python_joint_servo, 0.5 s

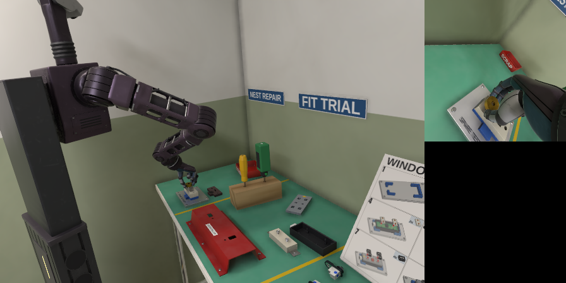R joints 60 31 -118 112 10 -81 121, 391 -78 55, 1 1 -100, 98 -20 1, 23, tips 14 22 105, 20 58 105, 5 58 105, -9 36 47, -18 36 43. Torso joints 801. Base. Camera -308 -937 549, 68 67 -28, 67 -73 -11
arm.servo_j([1.049, 0.543, -2.058, 1.956, 0.173, -1.410, 2.103])
arm.gripper.move(0.023)
arm.move_thumb(0.014, 0.022, 0.105)
arm.move_index(0.020, 0.058, 0.105)
arm.move_middle(0.005, 0.058, 0.105)
arm.move_ring(-0.009, 0.036, 0.047)
arm.move_little(-0.018, 0.036, 0.043)
torso.move(0.801)
base.move(0.000, 0.000, 0.000)

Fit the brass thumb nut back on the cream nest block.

arm.servo_j([1.232, 0.661, -2.269, 1.929, -0.022, -0.754, 1.671])
arm.gripper.move(0.040)
arm.move_thumb(0.014, 0.013, 0.105)
arm.move_index(0.020, 0.066, 0.105)
arm.move_middle(0.005, 0.066, 0.106)
arm.move_ring(-0.008, 0.034, 0.050)
arm.move_little(-0.018, 0.034, 0.046)
